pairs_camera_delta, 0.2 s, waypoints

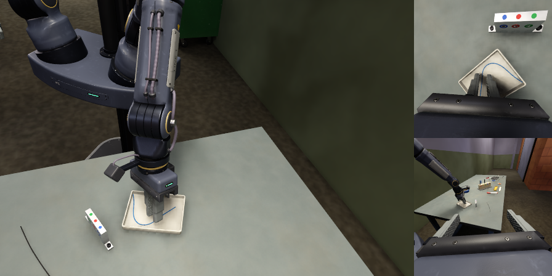R -526 -224 620, 56 75 -33, -77 33 -55, 110. L -117 167 630, -5 90 43, -68 -34 65, 16. Camera 589, 11 -72 -69

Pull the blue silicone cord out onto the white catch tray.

R: position x=+0 y=+0 z=+0 rotation rx=-0.1 ry=+0.0 rz=+0.0 | L: position x=+1 y=-8 z=-7 rotation rx=-0.1 ry=+0.0 rz=+0.0
